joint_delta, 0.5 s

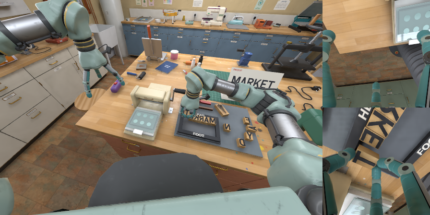R joints 73 39 -73 111 -144 125 45, 461 -183 76, -1 -1 -100, -94 35 0, 30, tips 0 -49 147, 9 5 147, -8 5 147. L joints 111 37 -96 88 -114 120 -80, 531 218 263, 0 0 -100, 0 -100 0, 142, tips 0 82 147, 71 -41 147, -71 -41 147. Torso joints 388. Base. Camera 105 -6 560, 66 -6 -75, -9 -100 0

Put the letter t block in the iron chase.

R494500495502491493505485t500508500i500497499m501496499 L500500500499500500500500 B500500500
